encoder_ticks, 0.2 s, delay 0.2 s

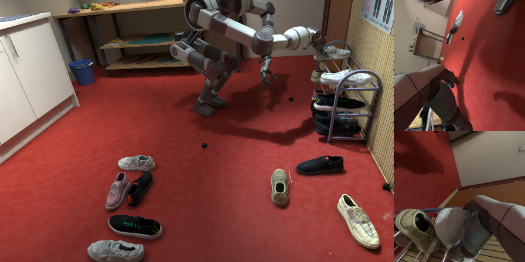R joints 113 -4 -85 70 81 -36 -76, 798 444 449, 54 40 -74, -59 81 1, 85, tips 21 5 153, 30 110 155, 6 111 155. L joints 54 77 -69 128 -16 -13 8, 474 244 248, 58 0 -81, 0 100 0, 108, tips 21 6 154, 30 -122 155, 5 -122 155. Torso joints 49. Base. Camera 1460 -1710 1109, -60 62 -51, 76 64 -11
3339,2001,1086,2842,2969,1644,1188,85,21,5,153,30,110,155,6,111,155,2667,2926,1264,3500,1861,1904,2134,108,21,6,154,30,-122,155,5,-122,155,49,0,0,2048

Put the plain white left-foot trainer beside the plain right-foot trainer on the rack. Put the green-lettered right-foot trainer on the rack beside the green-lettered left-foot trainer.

3375,2011,1077,2867,2981,1640,1219,85,21,6,153,30,110,154,6,111,155,2629,2899,1322,3497,1855,1824,2218,108,21,5,154,30,-122,155,6,-122,155,49,0,0,2048
